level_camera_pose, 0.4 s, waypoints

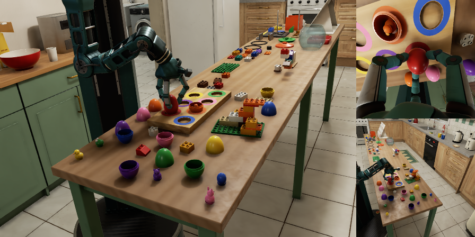R -56 421 1077, 0 100 -1, -96 0 -29, 44, tips 0 -25 151, 29 17 151, -27 16 152. Base. Camera 487, -3 41 91, 100 8 0
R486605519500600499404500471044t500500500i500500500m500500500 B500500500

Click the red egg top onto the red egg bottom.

R486603519500600500404500471029t500519492i474485488m526486489
